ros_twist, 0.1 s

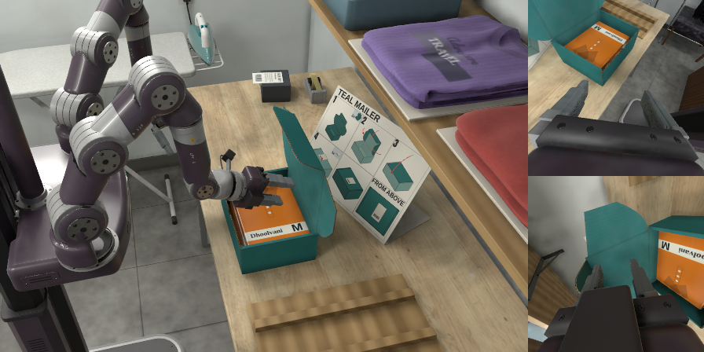R 518 -103 275, 89 12 -44, -45 5 -89, 50. L 321 247 198, 36 -71 -61, -90 -43 -3, 94. Base. Camera 233 -1045 1186, 18 73 -66, 97 -24 0

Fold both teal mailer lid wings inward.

right_twist: {linear: {x: 0.100, y: -0.237, z: -0.041}, angular: {x: 0.21, y: 0.12, z: 0.36}}
right_gripper: {position: 0.051}
left_twist: {linear: {x: 0.000, y: 0.000, z: 0.000}, angular: {x: 0.00, y: 0.00, z: 0.00}}
left_gripper: {position: 0.094}
cmd_vel: {linear: {x: 0.000, y: 0.000}, angular: {z: 0.00}}
